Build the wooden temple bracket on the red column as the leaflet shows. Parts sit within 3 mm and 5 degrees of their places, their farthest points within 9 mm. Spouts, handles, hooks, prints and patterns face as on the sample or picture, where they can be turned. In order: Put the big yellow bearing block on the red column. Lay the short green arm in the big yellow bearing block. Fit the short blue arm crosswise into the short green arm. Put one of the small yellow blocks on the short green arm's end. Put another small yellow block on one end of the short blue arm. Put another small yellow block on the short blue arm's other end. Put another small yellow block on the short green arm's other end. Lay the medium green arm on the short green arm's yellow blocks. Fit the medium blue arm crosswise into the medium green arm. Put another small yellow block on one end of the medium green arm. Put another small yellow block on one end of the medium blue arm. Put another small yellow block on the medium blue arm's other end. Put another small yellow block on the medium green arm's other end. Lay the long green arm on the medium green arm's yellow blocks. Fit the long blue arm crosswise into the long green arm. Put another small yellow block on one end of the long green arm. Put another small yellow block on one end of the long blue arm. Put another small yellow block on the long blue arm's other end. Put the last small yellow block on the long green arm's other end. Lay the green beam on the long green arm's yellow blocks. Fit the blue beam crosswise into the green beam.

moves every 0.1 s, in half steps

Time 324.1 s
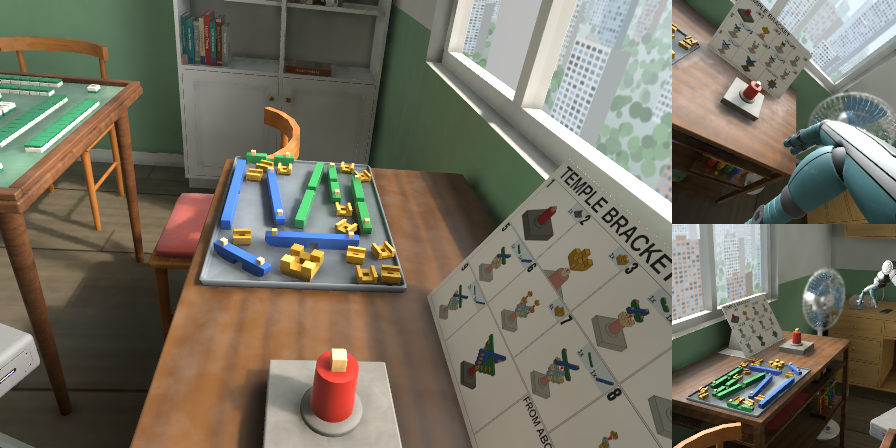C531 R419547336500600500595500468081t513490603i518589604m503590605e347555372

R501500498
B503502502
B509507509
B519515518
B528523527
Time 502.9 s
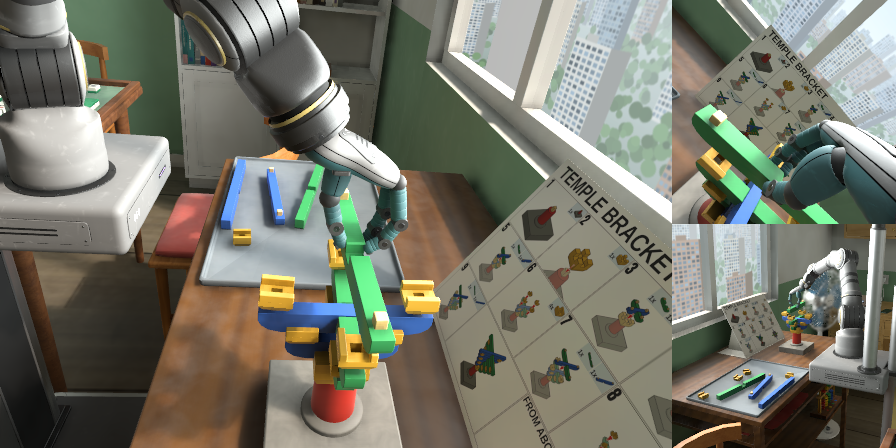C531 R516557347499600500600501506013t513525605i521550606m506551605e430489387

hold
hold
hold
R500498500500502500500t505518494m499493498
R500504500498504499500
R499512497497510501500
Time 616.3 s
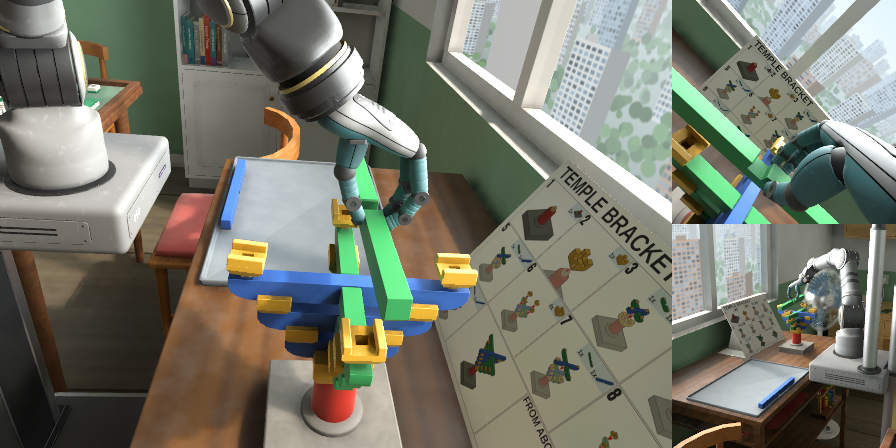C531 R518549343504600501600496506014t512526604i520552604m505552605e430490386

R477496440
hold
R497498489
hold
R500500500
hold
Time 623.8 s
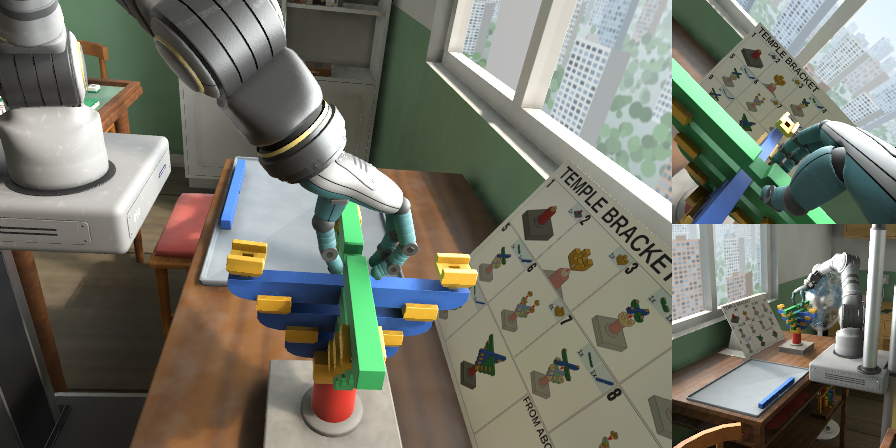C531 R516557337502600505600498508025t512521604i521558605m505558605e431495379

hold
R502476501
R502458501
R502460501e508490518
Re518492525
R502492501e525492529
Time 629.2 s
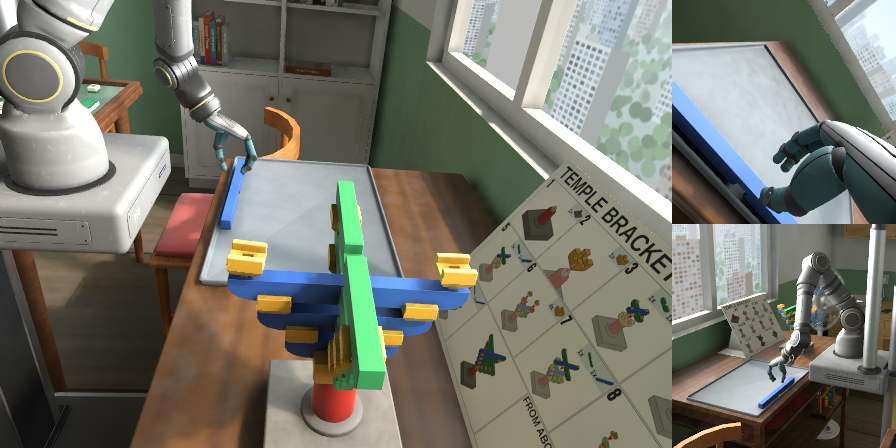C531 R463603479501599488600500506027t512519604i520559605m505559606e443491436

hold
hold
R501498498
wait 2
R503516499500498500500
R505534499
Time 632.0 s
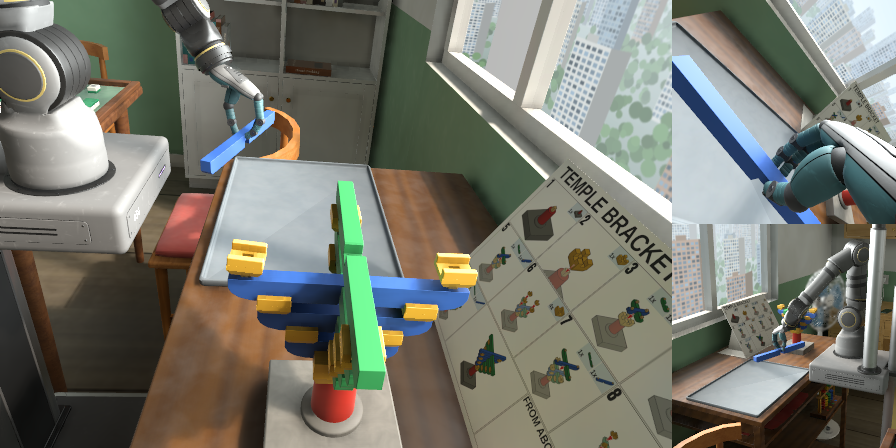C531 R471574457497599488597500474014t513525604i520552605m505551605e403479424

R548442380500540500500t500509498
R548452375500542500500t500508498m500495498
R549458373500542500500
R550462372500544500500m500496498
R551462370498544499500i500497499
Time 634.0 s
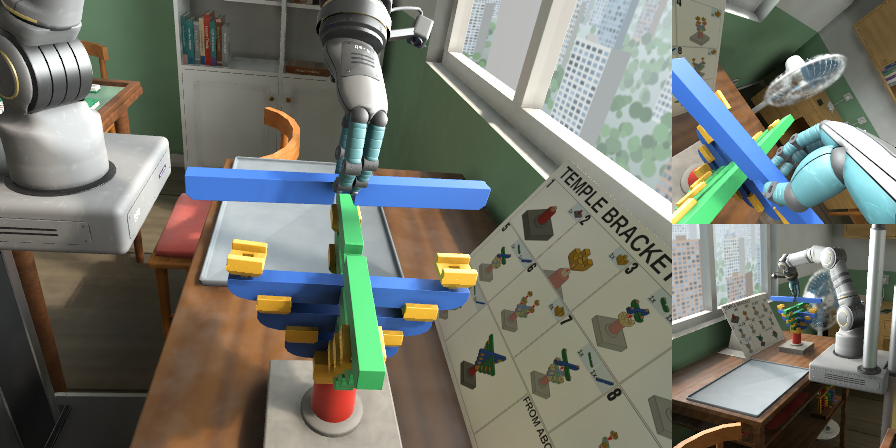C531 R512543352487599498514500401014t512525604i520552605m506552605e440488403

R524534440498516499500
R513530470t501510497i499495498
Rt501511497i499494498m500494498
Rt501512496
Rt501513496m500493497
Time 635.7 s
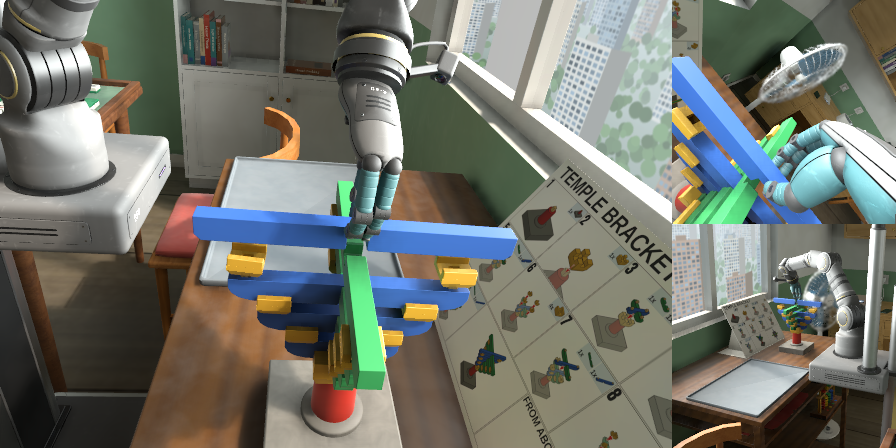C531 R515549342488599499505500400014t513526604i519552605m506551605e445492399

R500508500
R500510500
R500512500
R500512500
R502512501
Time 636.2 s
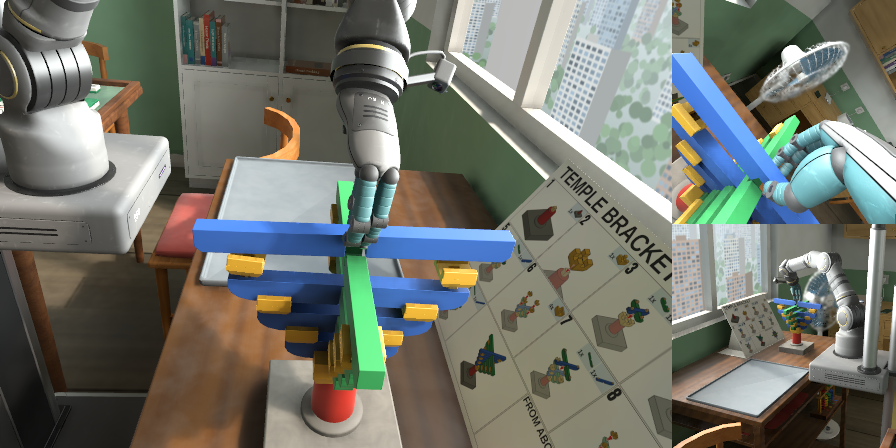C531 R515551342488599499505500400014t513526604i519552605m506551605e445492399

R502514501
R502514501
R500514500
R500512500500498500500
hold
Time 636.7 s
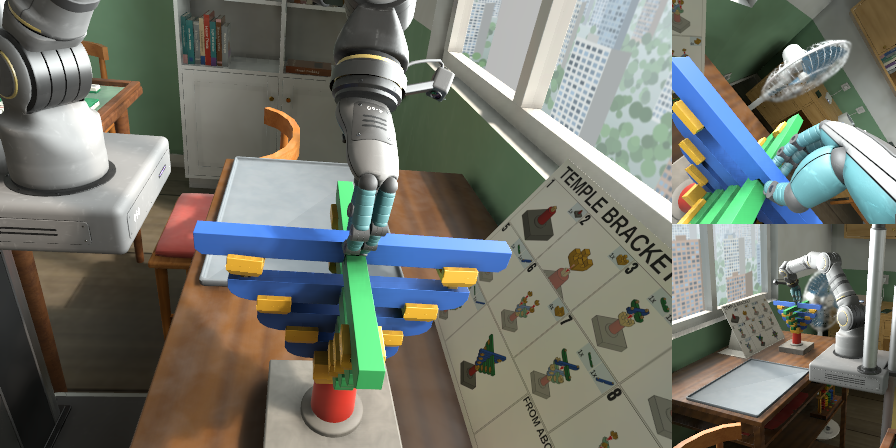C531 R515553342489599499506500400013t512526603i519552605m506552605e445492399

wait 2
R500502500
R500498500t501509498i500495499m499494498
Rt500503499i500498499m500498499
Rt500499500i500501500m500501500
Rt500499500m500501500
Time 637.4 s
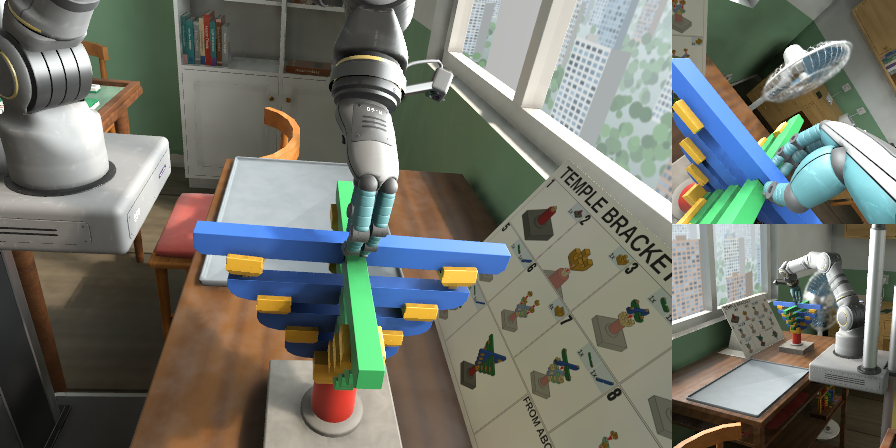C531 R515553342489599499506500400015t512525604i520552605m506552605e445492399

Rt500498500i500502500m500502500
Rt500498500i500502500m500502500
Rt500498500
Ri500502500m500503500
Ri500502500
R500492500t500499501m500502500
R500486500
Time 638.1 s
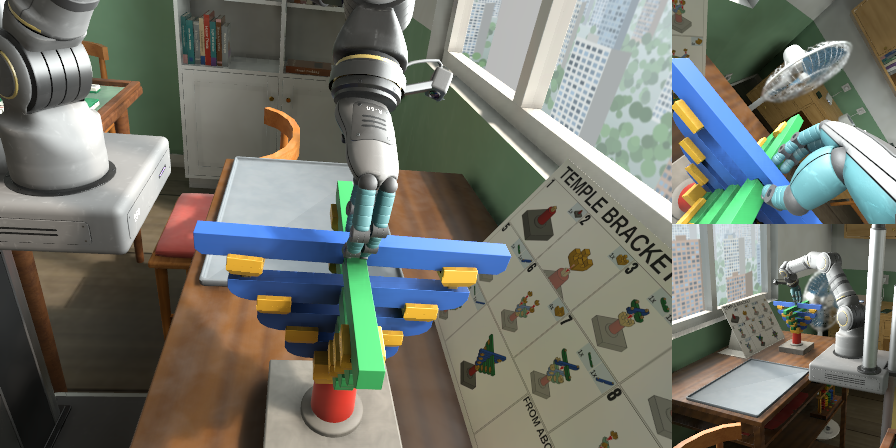C531 R515553342489599499506500400023t512522604i520557605m506557605e445492399

R500480500i500501500
R500480500500498500500
R500484500501486498500
R500492500501468498500
R497498501504450498500
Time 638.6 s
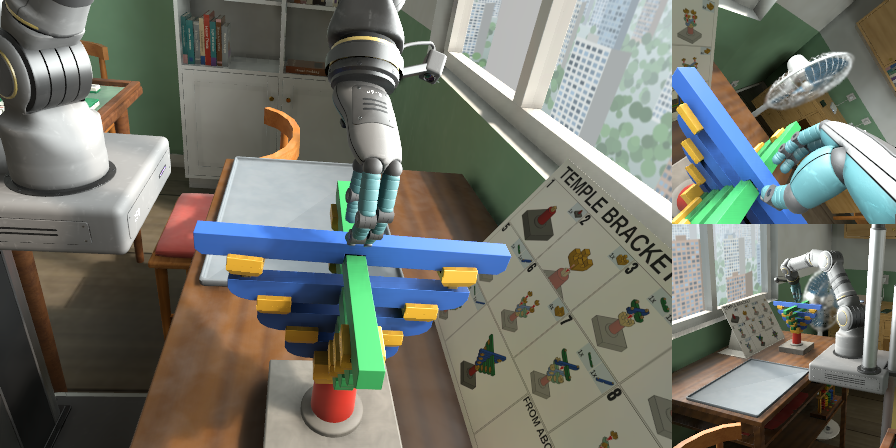C531 R515550342489599498517500402024t512521605i520558605m506557606e443490399

R497498501504438498500
R497498501505432496500
R497498501503430495500
R497500498503430495500
R497500498504430498500
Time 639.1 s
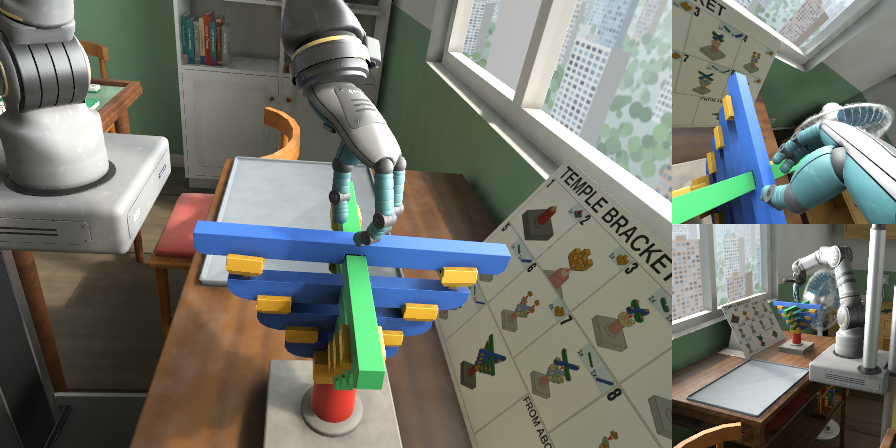C531 R514550342493600497563502422024t512521605i520558605m506557606e433485399

R497500498504430498500e462496473
R498500499504428498500
R497500498505428496500
R498500499505428496500
R498500499503428495500
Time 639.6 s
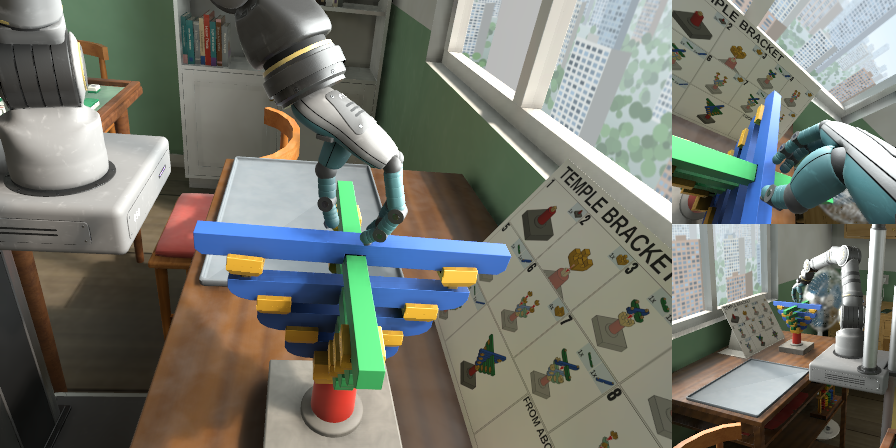C531 R514550342497600497593502465024t512521605i520558605m506557606e426486392

R498502499503430495500
R498502499503436495500
R498502499504446498500
R498502499503464499500
hold
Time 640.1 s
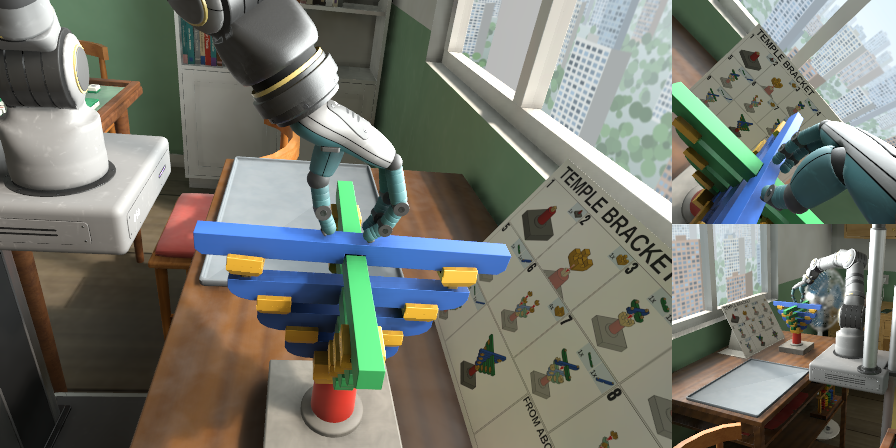C531 R513550342500600499600500504024t512521605i520558605m506557606e423491381

R500500500
hold
hold
R503502499507500500500
R505504499512500500500
R505508499
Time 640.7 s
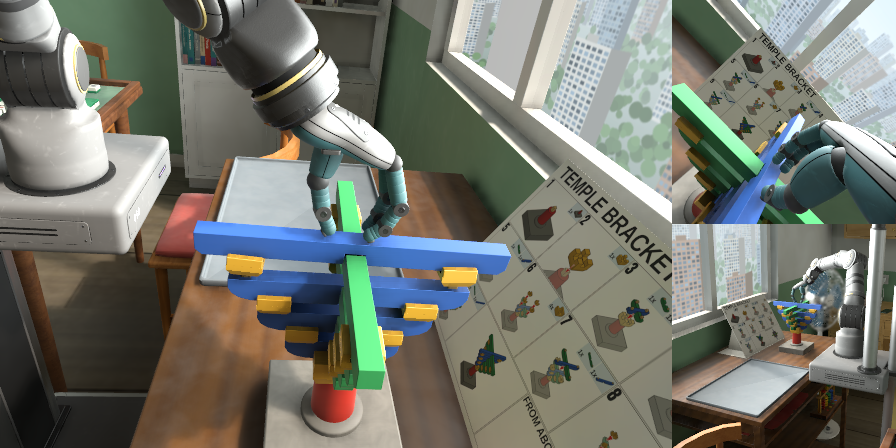C531 R513551342500600502600500505024t512521605i520558605m506557606e423492379

R504510500
R502512504t501500500
R502514504
R502514504502500501500t501500500
hold
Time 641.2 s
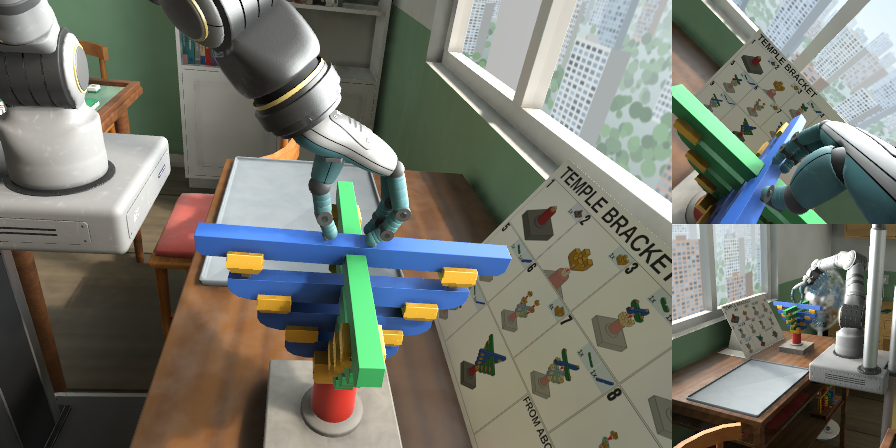C531 R514551342500600504600499505024t512521605i520557605m506557606e424493379

hold
Rt502500500i501501501
hold
Rt502501500
R501510503499502502500
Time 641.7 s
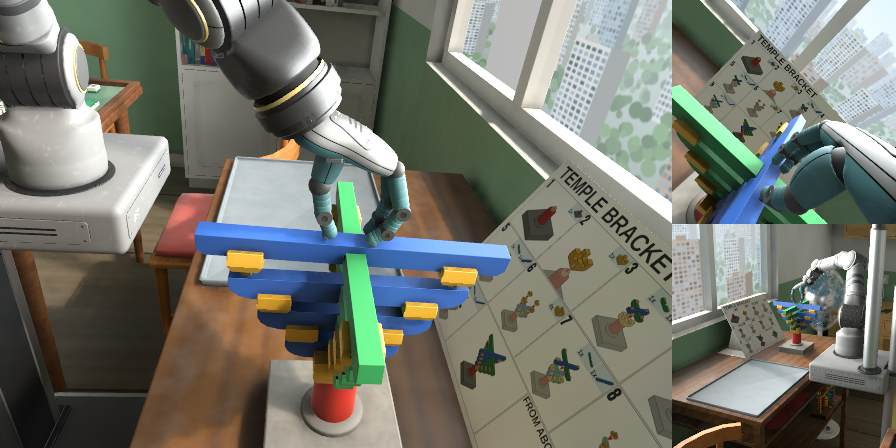C531 R514552342501600505600499505024t513520605i520557605m506557606e424493378

R501508503499504502500
R501512503i500502501
R501518503
R499518502501502503500
Ri500503501
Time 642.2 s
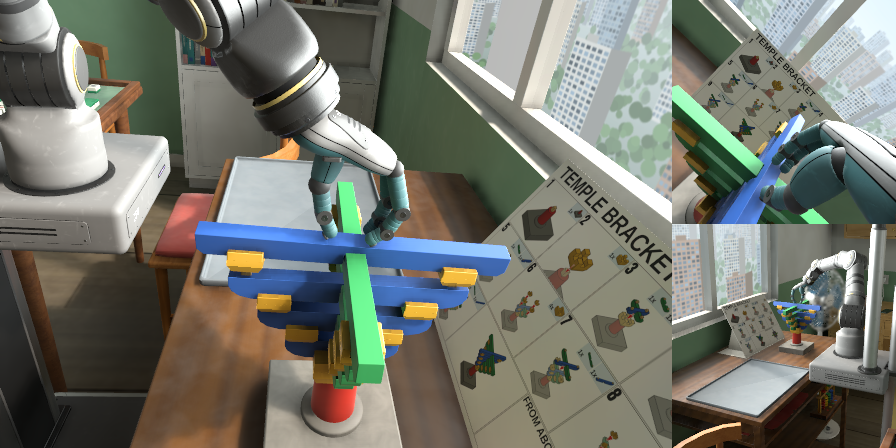C531 R514552342501600504600499503024t513521605i520557605m506557606e423492379

hold
hold
Rt502501499
R502512501
R502504501500500500500
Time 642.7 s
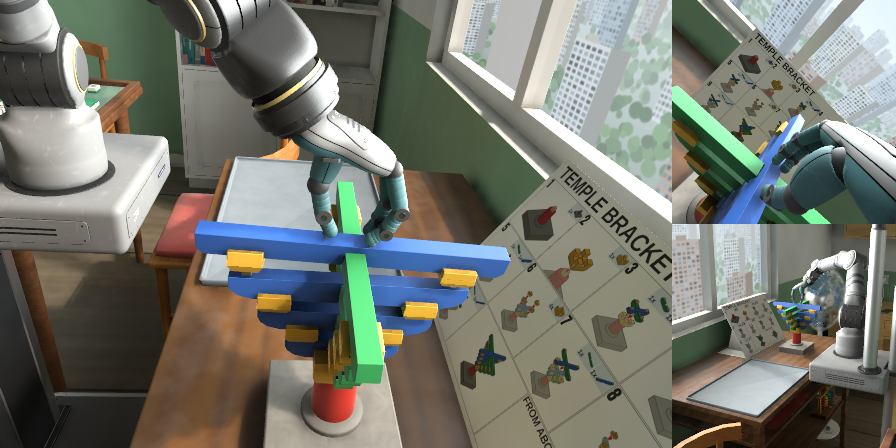C531 R514552343501600505600499502023t514522604i520557605m506557606e423492379

R502498501i501504500
R502494501t499499501
R502492501499508502500t499498501i501505500m500502500
R503492499501522503500t499498501i500501500
R503496499501540505500i499499500
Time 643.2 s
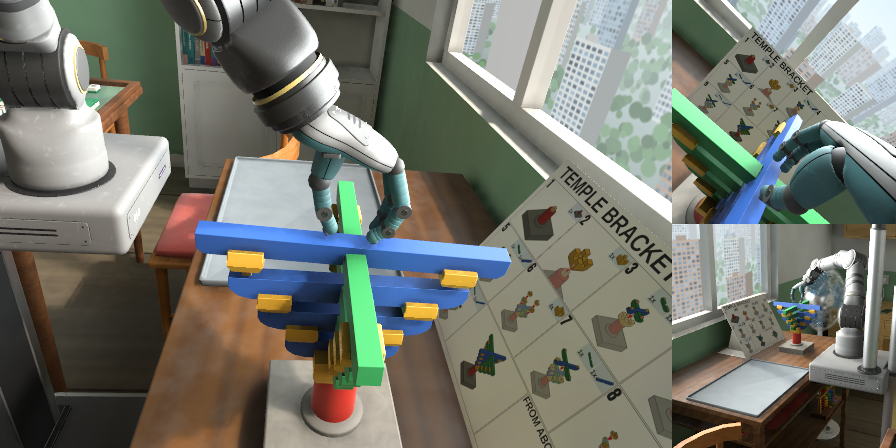C531 R514551342501600505600499500027t513521604i521561606m506558606e423491381

R503500499503556506500i499498500
R503500502502566508500
R502498501502570508500
R504498500502570508500
R503498499503572506500
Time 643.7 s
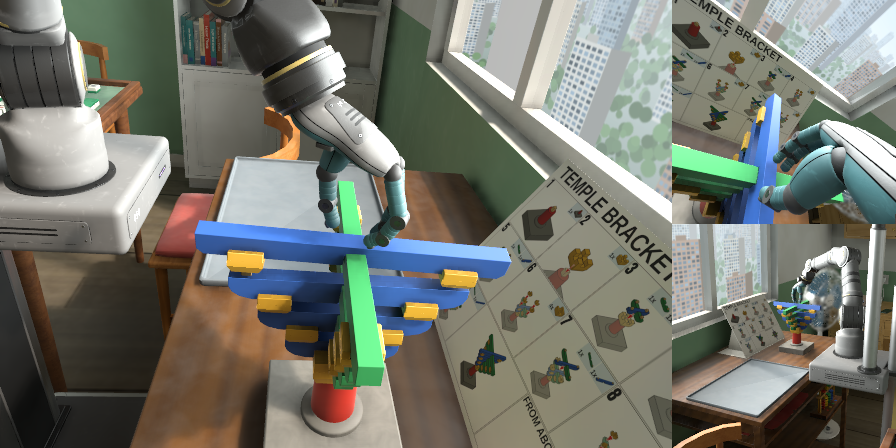C531 R514551343498600507591505458027t513520605i520560606m506559606e427486391

R503500499503572506500
R503500499503572506500
R504500500503572506500
R504500500502572508500e534510509
R503500499502572508500
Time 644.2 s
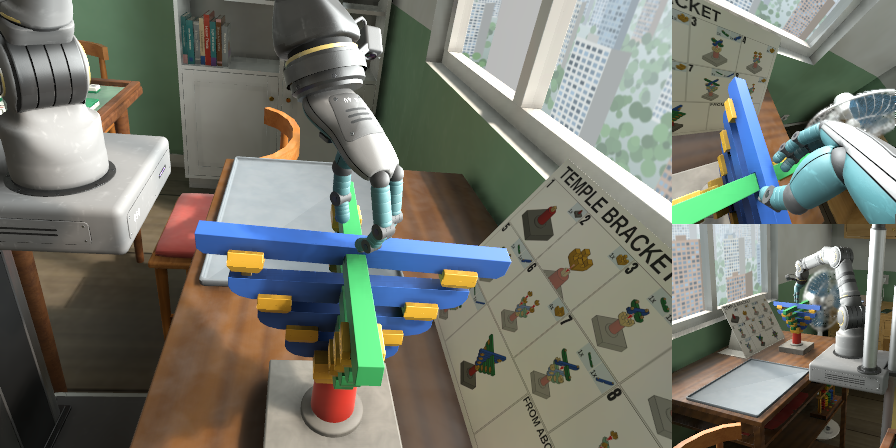C531 R515551343498599511552511415027t513520605i520559606m506559606e433486397

R504502498504574509500
R503502499503570506500
R503502499503562506500
R502506501501546505500
R502512501501526503500
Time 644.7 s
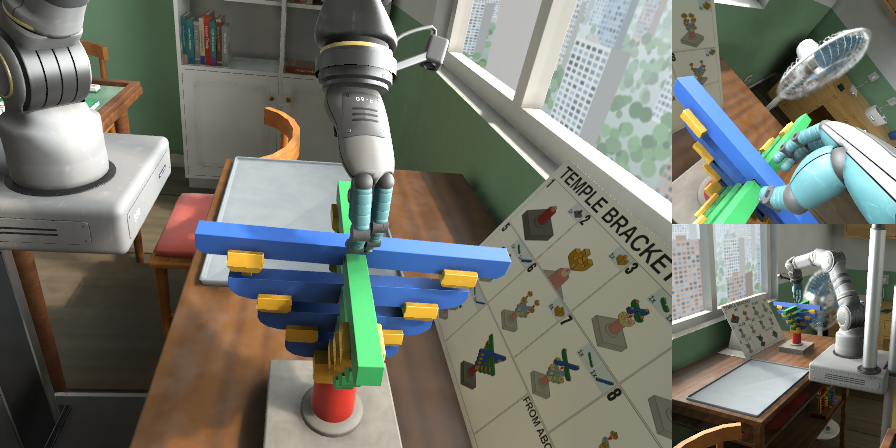C531 R515551343499599515506515401027t513520605i520559606m506559606e442491397

R502516501
R500516500
R501512498t499506500i500494500m500494500
R500508500
R500508500502500501500t500506500i500494500m500494500
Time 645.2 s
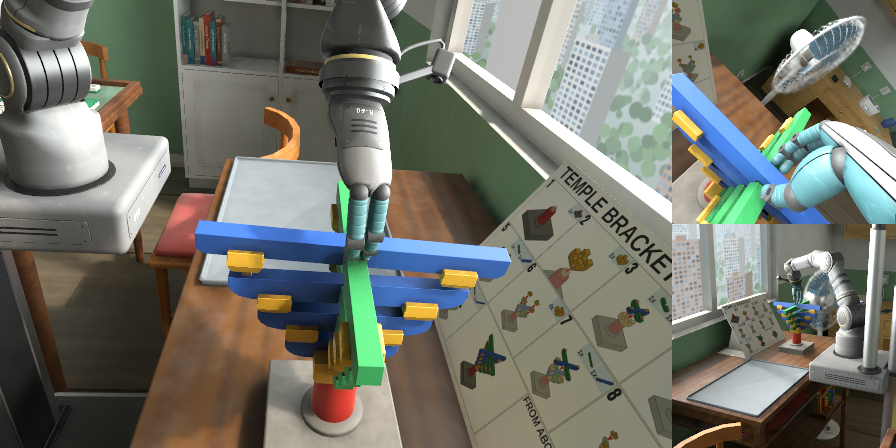C531 R515553342499599514501514401020t513523605i520556606m506555606e443492396

Rt500503499i500497499m500498499
Rt501509497i500495498m499496498
Rt501512496i499494498m499494497
Rt501514496m499493498
Rt502516494i499493498m500492497
hold
Rt502515495
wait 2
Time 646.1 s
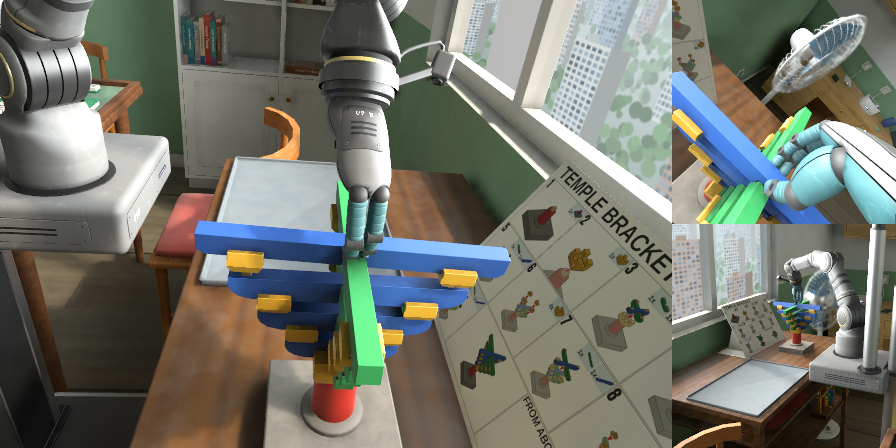C531 R515554342499599515501515401013t513527604i520553605m506553605e443492396

R501502503493498500500t501513496m499493497
R501500505482496499500i499494499
R500496507476494497500
R500494507476494497500t501512496
R501492505483496497500
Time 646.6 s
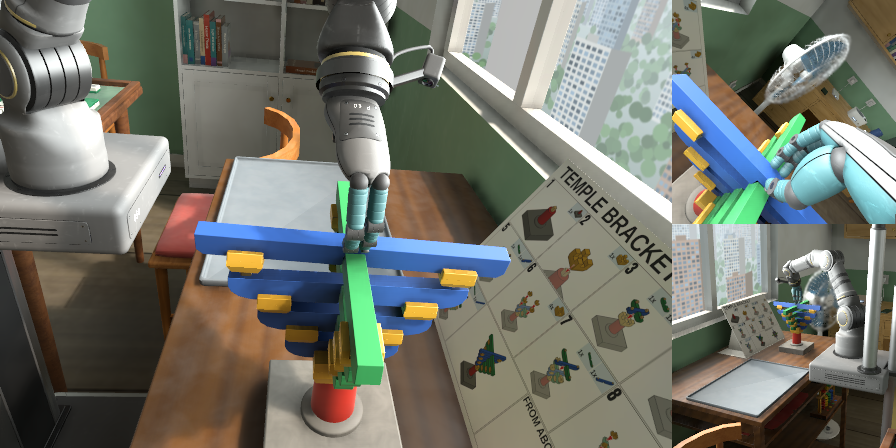C531 R515553343500600501504501400009t513530603i519551605m505552605e442490400

R501494503t501508498i500496499m500494498
Rm500495498
hold
Rt501504499i500499500m500497499
Rt500501499i500501500m500498499
Rt500499500i500503500
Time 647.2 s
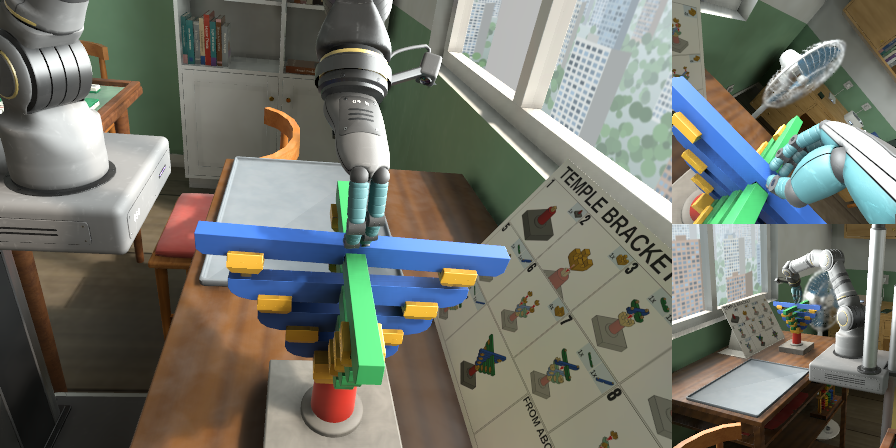C531 R515552343501600499505499400006t513532603i520549604m505552605e441489401

R500500500497500501500t500497501i500503501m500499500
R500500504489498498500
R499502506481496496500t500500501i500500501m500499500
R499506506483496497500t500501500
R499508502t500501500
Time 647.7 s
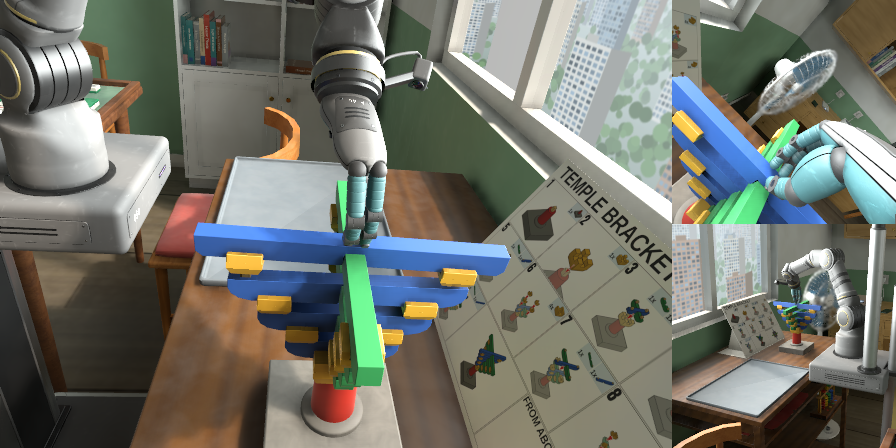C531 R515552343502600491506491401007t513531604i520551605m505550605e440488403

R500512500m500499500
R501514498t500499500
R500516500
R500520500t500498501
Rm500500501
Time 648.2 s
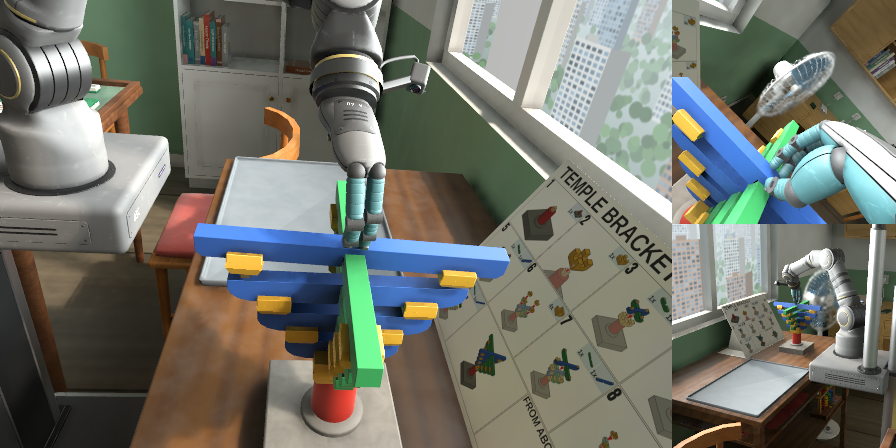C531 R515553343503599489507489401008t513529604i520551605m505550604e440487404

hold
hold
hold
R502510501502500501500t500499500i500501500m500501501
R502502501t500496500i500504500m500504501
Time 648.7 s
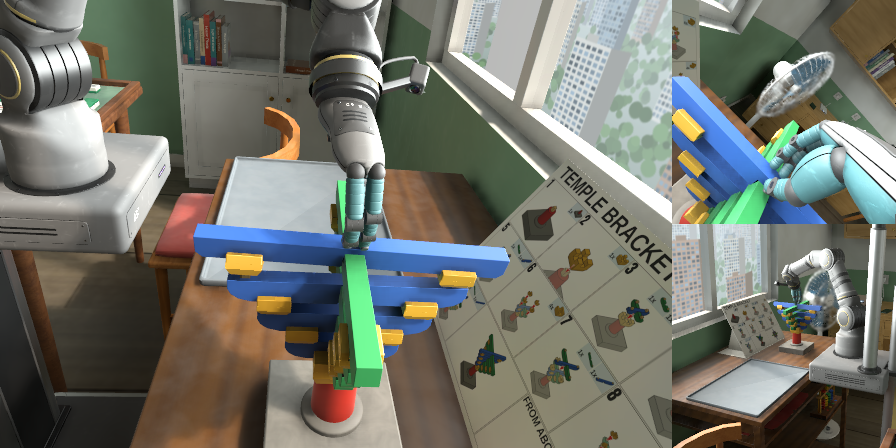C531 R515553343503599489507488401010t513528605i520551605m505550604e440487404

R502494501t500493500i500507500m500508501
R498490499t500492500i500508500m500509501
R483486490511502502500m500508501
R463488483521504503500m500503500
R437490481531506507500
